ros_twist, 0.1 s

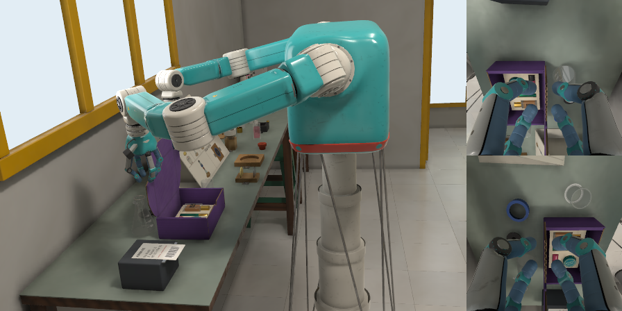R 519 -95 201, -1 10 -99, -71 70 8, 30, tips 0 -22 123, 22 0 123, 0 22 123, -22 0 123. L 513 199 213, 1 -12 -99, 71 70 -7, 30, tips 0 22 123, 22 0 123, 0 -21 123, -22 0 123. Base. Camera -6 1446 685, 20 -93 -31, -98 -19 -8

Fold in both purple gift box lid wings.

right_twist: {linear: {x: 0.002, y: 0.011, z: -0.082}, angular: {x: 0.00, y: 0.00, z: 0.00}}
right_gripper: {position: 0.030}
right_thumb: {thumb_x: 0.000, thumb_y: 0.000, thumb_z: 0.000}
right_index: {index_x: 0.000, index_y: 0.000, index_z: 0.000}
right_middle: {middle_x: 0.000, middle_y: 0.000, middle_z: 0.000}
right_ring: {ring_x: 0.000, ring_y: 0.000, ring_z: 0.000}
left_twist: {linear: {x: 0.002, y: -0.011, z: -0.087}, angular: {x: 0.00, y: 0.00, z: 0.00}}
left_gripper: {position: 0.030}
left_thumb: {thumb_x: 0.000, thumb_y: 0.000, thumb_z: 0.000}
left_index: {index_x: 0.000, index_y: 0.000, index_z: 0.000}
left_middle: {middle_x: 0.000, middle_y: 0.000, middle_z: 0.000}
left_ring: {ring_x: 0.000, ring_y: 0.000, ring_z: 0.000}
cmd_vel: {linear: {x: 0.000, y: 0.000}, angular: {z: 0.00}}
